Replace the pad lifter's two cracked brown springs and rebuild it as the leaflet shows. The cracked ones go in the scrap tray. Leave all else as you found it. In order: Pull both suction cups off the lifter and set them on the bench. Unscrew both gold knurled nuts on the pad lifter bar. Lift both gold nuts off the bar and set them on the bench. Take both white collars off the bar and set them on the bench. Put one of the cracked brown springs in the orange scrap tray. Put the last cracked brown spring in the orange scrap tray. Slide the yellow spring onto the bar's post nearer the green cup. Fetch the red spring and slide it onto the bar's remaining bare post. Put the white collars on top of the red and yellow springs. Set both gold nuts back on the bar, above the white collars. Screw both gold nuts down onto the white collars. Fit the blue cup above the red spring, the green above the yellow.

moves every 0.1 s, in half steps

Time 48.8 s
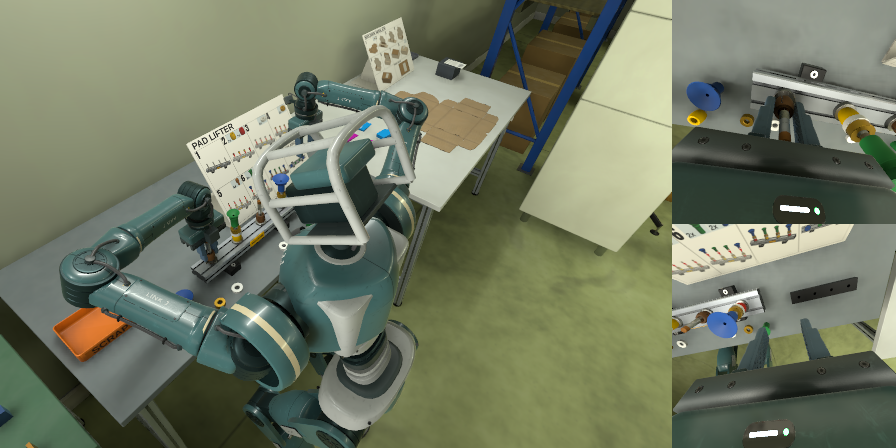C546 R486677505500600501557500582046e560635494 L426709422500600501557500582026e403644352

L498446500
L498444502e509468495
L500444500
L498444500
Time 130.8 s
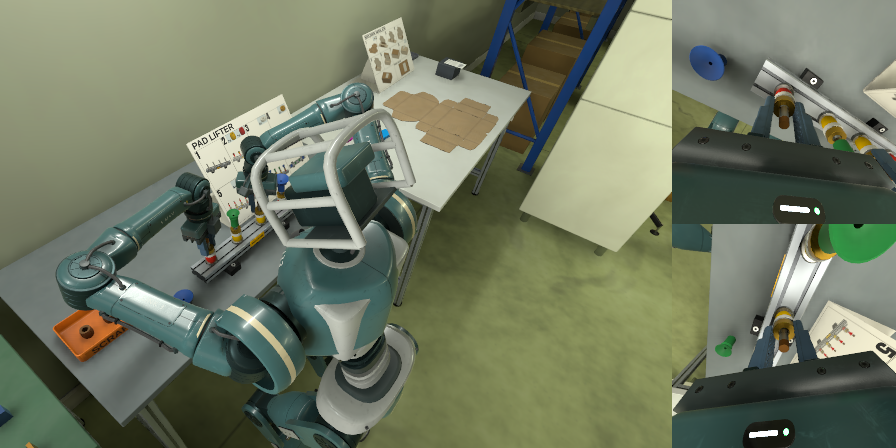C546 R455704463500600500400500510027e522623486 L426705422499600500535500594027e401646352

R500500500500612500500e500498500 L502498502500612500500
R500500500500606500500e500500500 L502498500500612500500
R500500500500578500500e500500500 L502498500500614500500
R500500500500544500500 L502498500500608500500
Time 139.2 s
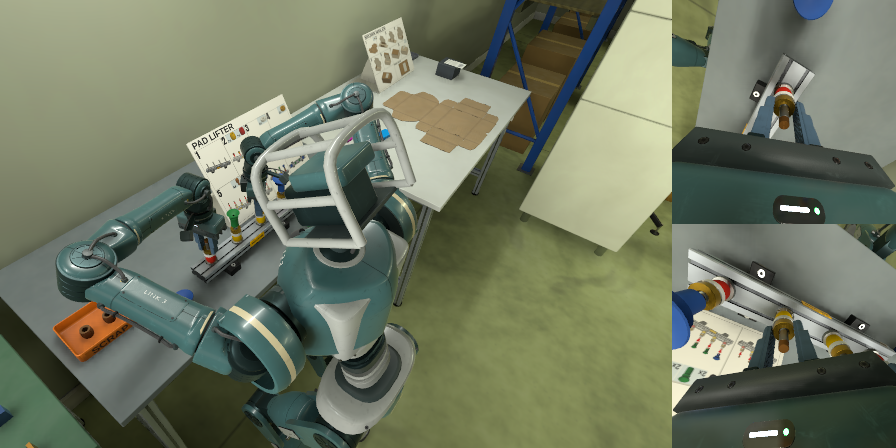C546 R455705463500600500497500400027e521623486 L426705422499600500409499541027e403640351

R500500500502614500500e502500500 L502500500500612498500
R500500500502612500500e502500502 L502500500500612500500
R500500500500612500500e500500500 L502500500500612500500
R500500500500612500500e500498500 L502500500500614500500
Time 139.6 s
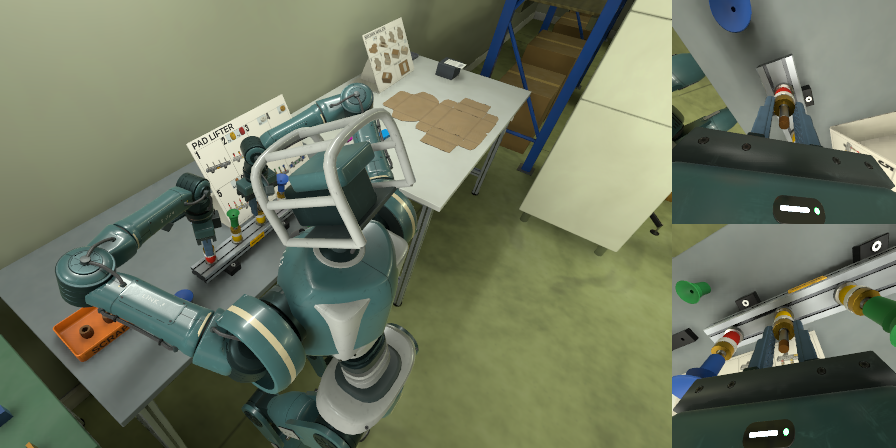C546 R455705463500600500424500435027e522623486 L426705422499600500468500595027e402643351

R500500500502612500500e500500500 L502500500500612500500
R500500500502612500500e500500500 L502500500500612500500
R500500500500612500500e500498500 L502500500500612500500
R500500500500612500500e500498500 L502500500500612500500
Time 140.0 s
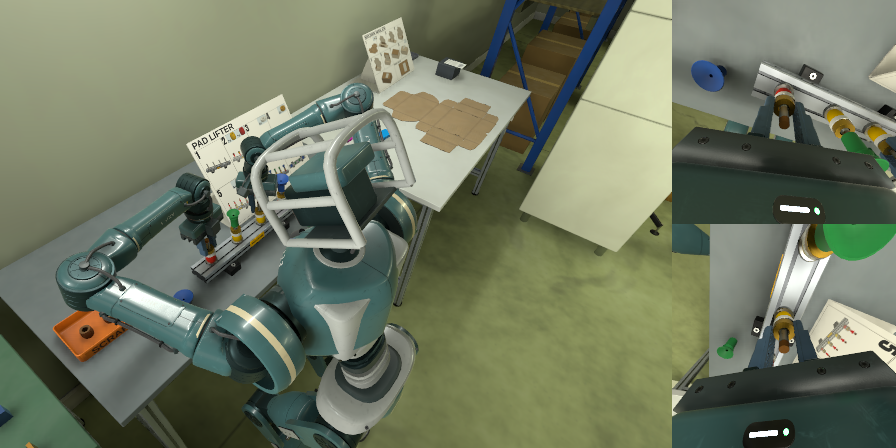C546 R455705463500600500401500513027e522623486 L426705422499600500550500587027e401647352

R500500500500612500500e500500500 L502500500500612500500
R500500500500606500500e500500500 L502500500500612500500
R500500500500574500500 L500500500500612500500
R500500500500540500500e500500500 L500500500500604500500
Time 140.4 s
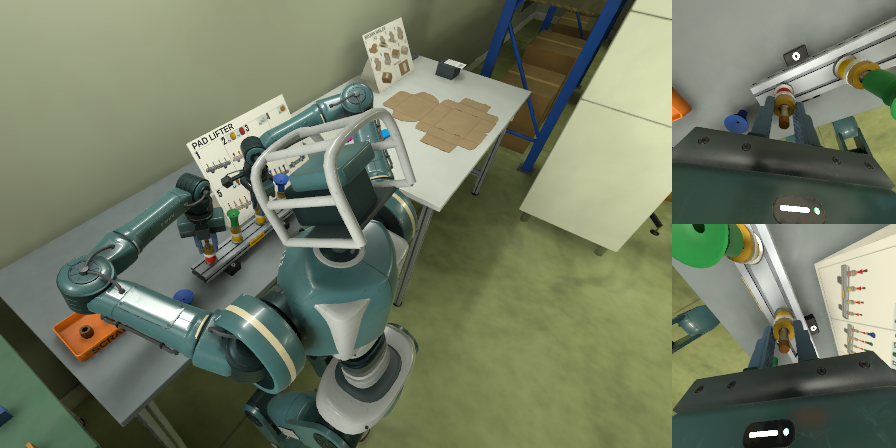C546 R455705463500600500434500575027e521623486 L426705422500600500598500522027e400650352

L500500500500574500500
R500500500500504500500 L500500500500540500500
L500500500500516500500
hold
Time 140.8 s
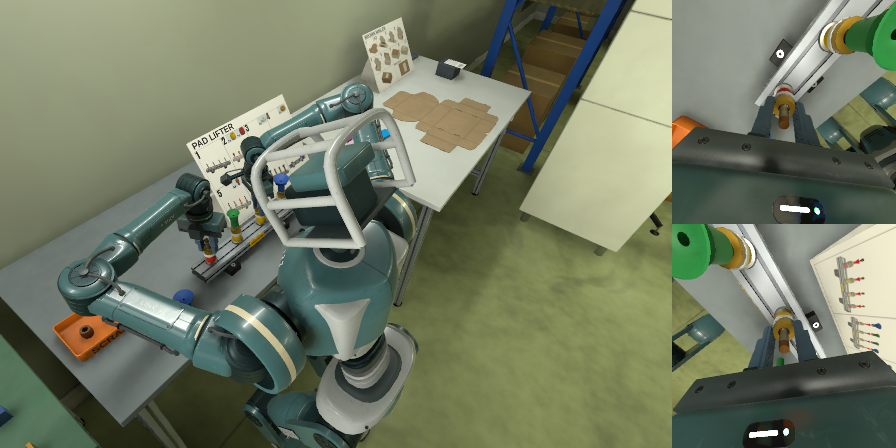C546 R455705463500600500440500580027e521623486 L426705422500600500599500485027e400651352

hold
R500500500500500500510 L500500500500500500510
hold
hold
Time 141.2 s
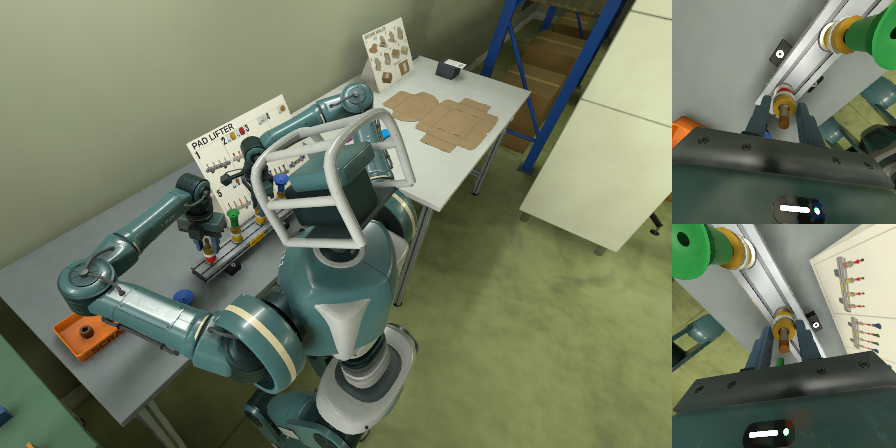C546 R455705463500600500440500580036e521623486 L426705422500600500599500484037e400651352

hold
L500500500500492500500
L500500500500454500500e502488498
R500500500500492500500 L500500500500412500500
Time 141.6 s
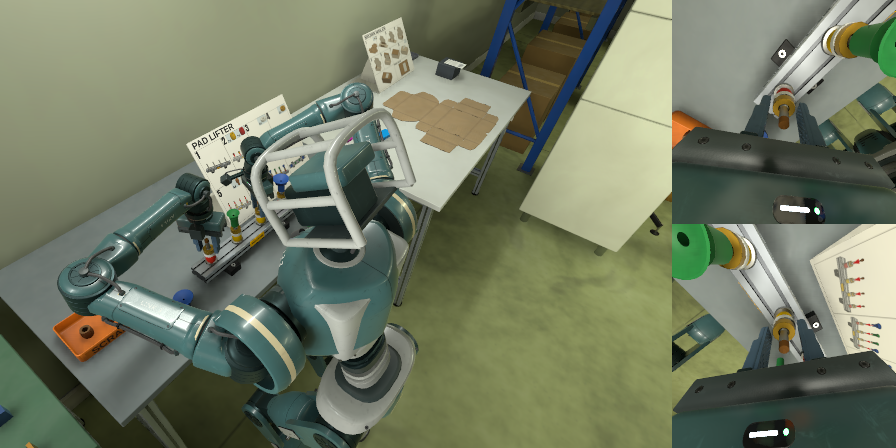C546 R455705463500600500440500580037e521623486 L426705422500600500600500499037e400650352

R500500500500454500500 L502500500500392500500
R500500500500412500500e504518515 L500500500500388498500
R500500500500392500500 L500500500500388498500
R500500500500390500500e504524515 L500500500500388500500
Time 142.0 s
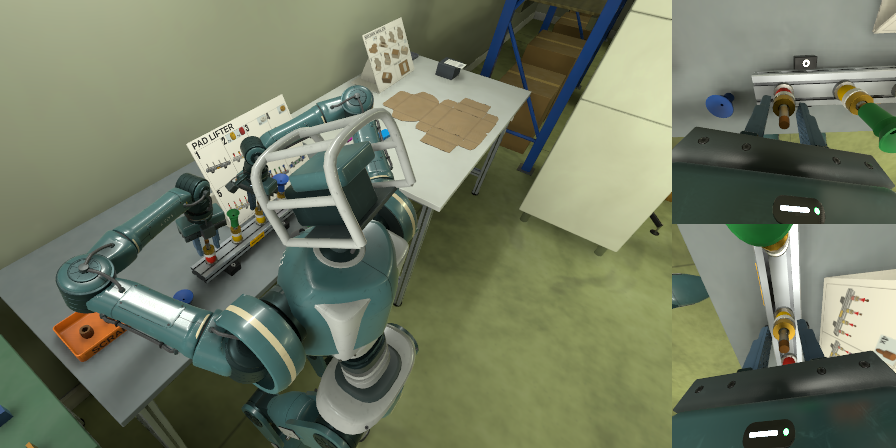C546 R455705463500600500407500537037e522626488 L426705422500600501569500572037e401648351

R500500500500388500500 L500500500500388500500
R500500502500388500500e504524513 L500500500500388500500e504480499
R500500500500390500500 L500500500500390500500
R500502500500388500500e502520510 L500500500500388500500
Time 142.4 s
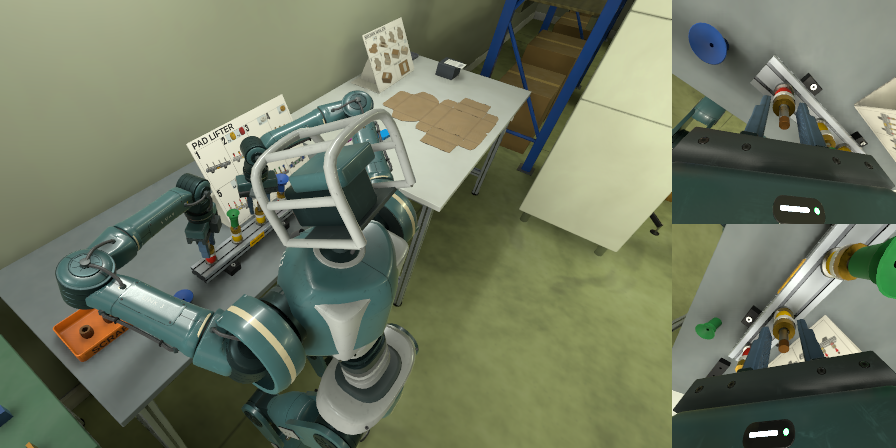C546 R455705463500600500410500457037e522631491 L426705422499600501494499600037e402644351

R500500500500388500500 L500500500500388498500
R500500500500388500500 L500500500500388498500
R500500500500388500500 L500500500500388500500e506480501
R500500500500388500500e500502502 L500500500498388500500
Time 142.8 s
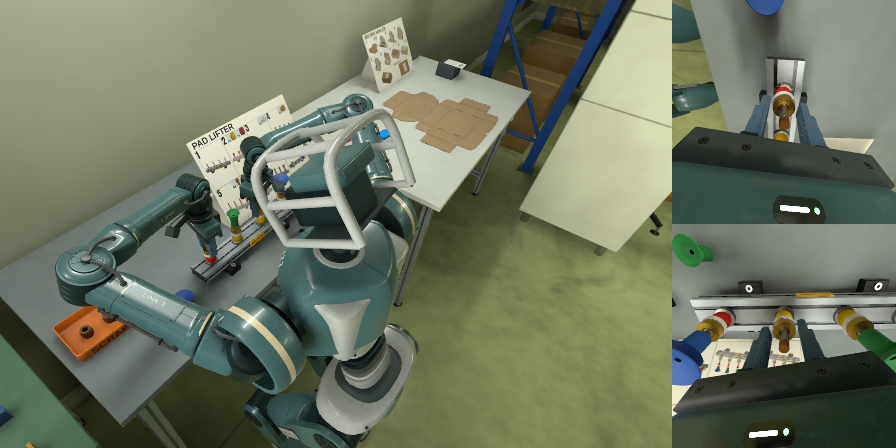C546 R455705463500600500462500408037e523634492 L426705422500600501429499570037e402641351

R500500500500388500500 L500500500500388500500
R500500500500388500500e501492496 L500500500500388500500
R500502500500388500500 L500500498500388500500
R500500500500388500500 L500498500500394500500
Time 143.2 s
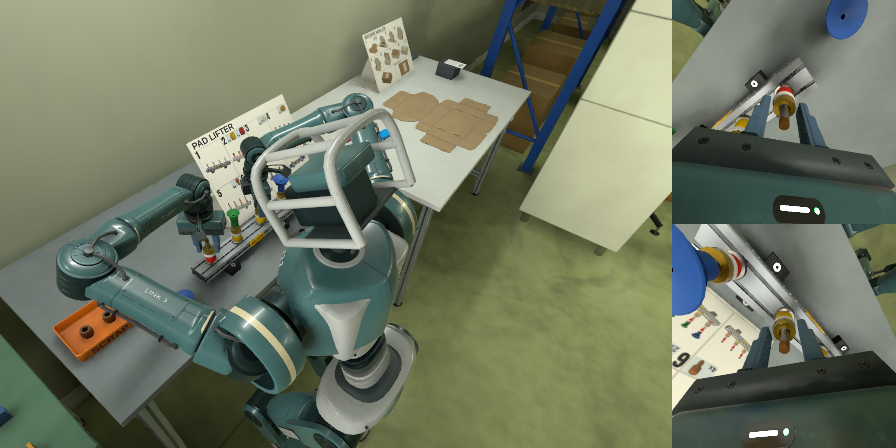C546 R455705463500600501552501415037e523633492 L426705422500600500401500484037e404637351

R500500500500388500500e500498500 L500500500500424500500
R500500500500394500500 L500500500500456500500
R500500498500424500500 L500500500500474500500
R500500500500456500500 L500500500500480500500
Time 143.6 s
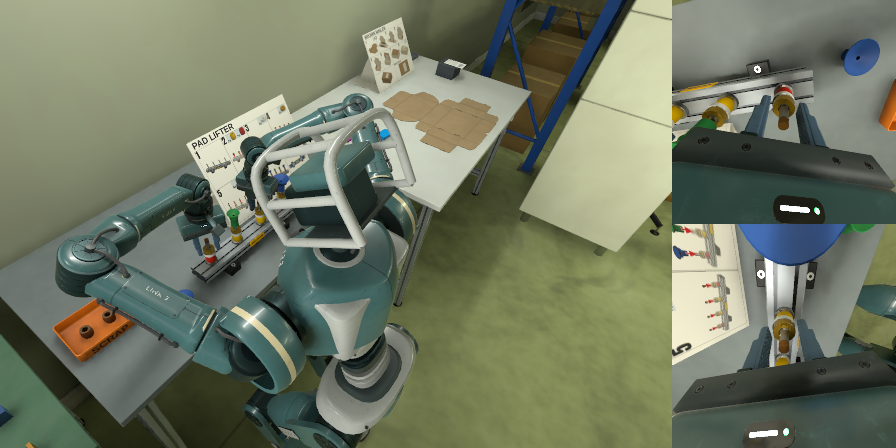C546 R455705463499600501596501471037e523634492 L426705422500600501416500445037e405635352

R500500500500474500500
R500500500500482500500
R500500500500488500500 L500500500500500500500
hold
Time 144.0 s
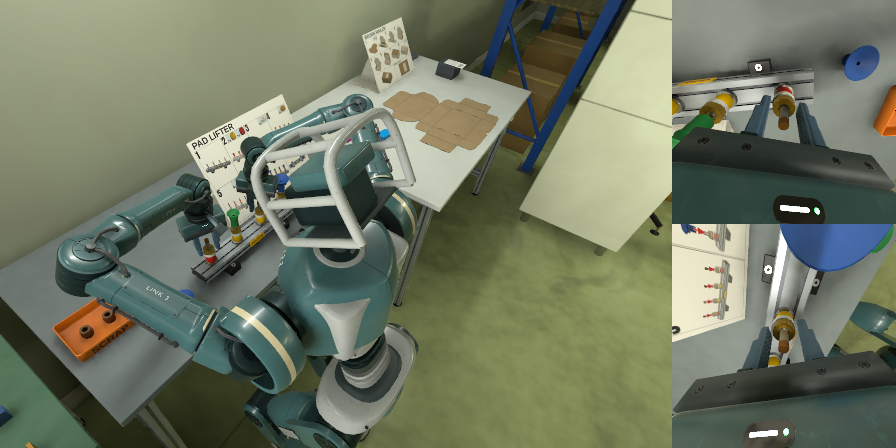C546 R455705463499600501599501486037e523634492 L426705422500600501419500441037e405635352

hold
R500500500500502500463 L500500500500500500463
hold
hold
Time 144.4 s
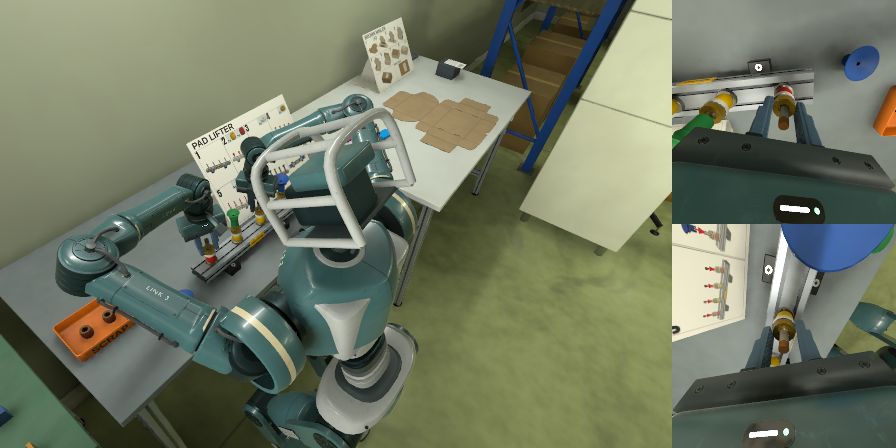C546 R455705463499600501599501486028e523634492 L426705422500600501419500441028e405635352

hold
R500500500500506500500
R500500500500546500500e498498498
R500500500500588500500 L500500500500508500500e502496500
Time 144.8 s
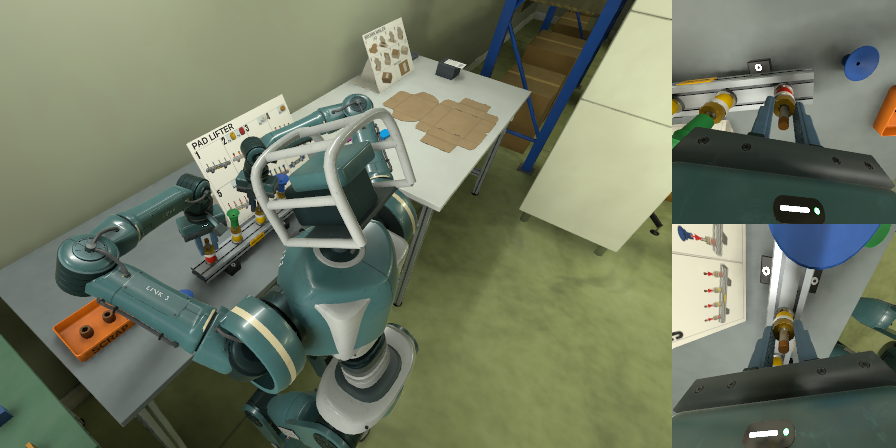C546 R455705463499600501596501472027e523634492 L426705422500600500419500441027e405635352

R500500500500608500500 L500500500500546500500e500502500
R500500500500610500500 L500500500500588500500
R500500500500612500500 L500500500500608500500
R500500500500612500500e498480490 L500500500500612500500
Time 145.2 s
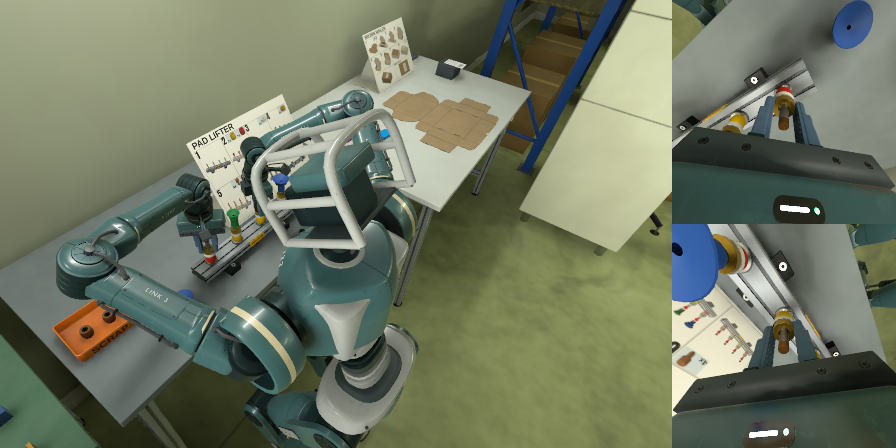C546 R455705463500600501546501411027e522629490 L426705422500600500400500491027e404637351

R500500500500612500500 L500500500500612500500
R500500500500612500500e498480490 L500500500500612500500
R500500500500612502500 L502500500500612500500
R500500500500612502500e499490494 L502500500500612500500e496512499
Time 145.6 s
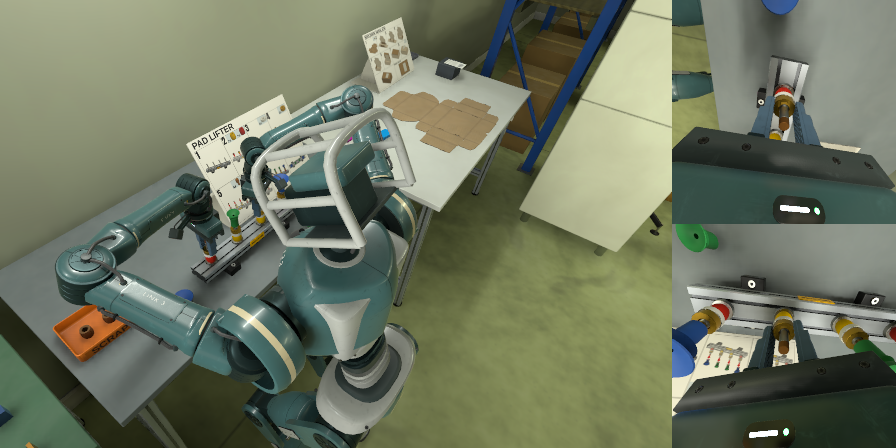C546 R455705463500600501465501406027e522625487 L426705422500600500426500567027e402642351

R500500500500614500500e500500498 L502500500500614500500
R500500500500612500500 L502500500500612500500
R500500502500608500500e499488492 L502500500502612500500
R500500502500600500500e500496498 L502500500502612500500
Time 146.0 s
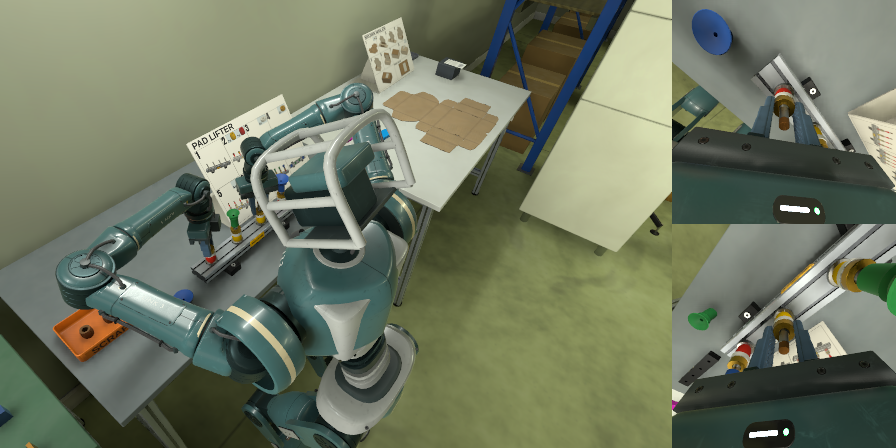C546 R455705463500600500408500461027e521623486 L426705422500600500501500600027e401645351

R500500502500562500500 L502500500500612500500
R500500500500528500500 L502500500500606500500e498510502
L502500500500568500500
L500500500500530500500
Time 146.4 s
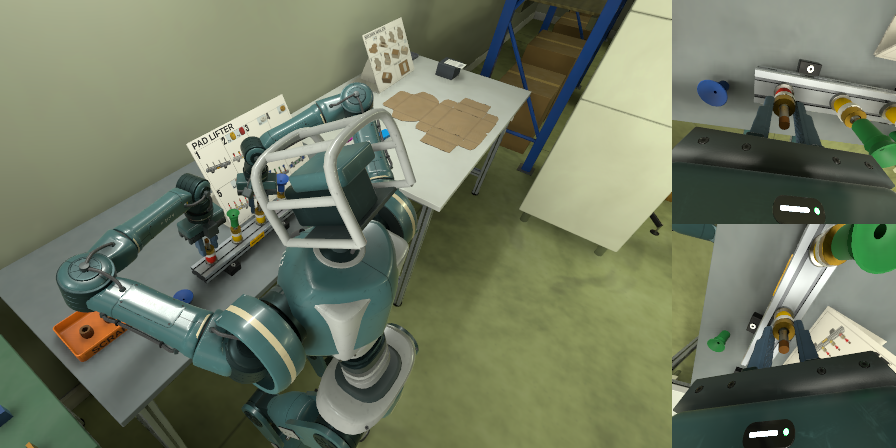C546 R455705463500600500401500487028e521623486 L426705422500600500563500578029e401647352

hold
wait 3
R500500498
hold
hold
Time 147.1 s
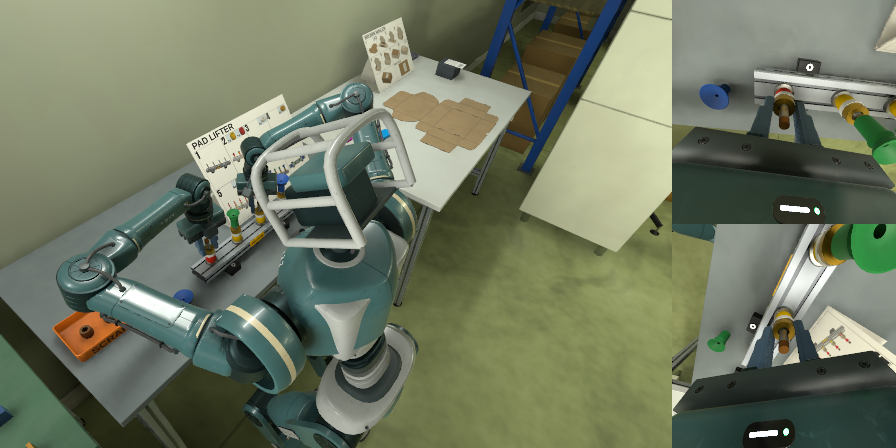C546 R455705463500600501401500488028e521623486 L426705422500600500565500576028e401647352

R500500498500502500515 L500500500500502500516
hold
hold
hold
